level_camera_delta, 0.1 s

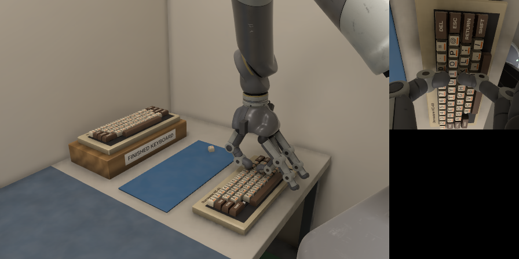R 151 450 756, 5 100 -3, 80 -6 -59, 12, tips 0 -19 158, 30 117 164, 0 16 161, -30 116 164. Camera 497, 0 41 91, 100 0 0

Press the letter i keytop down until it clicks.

R500500500500500500499t500501500i500506495m500500499r500508494
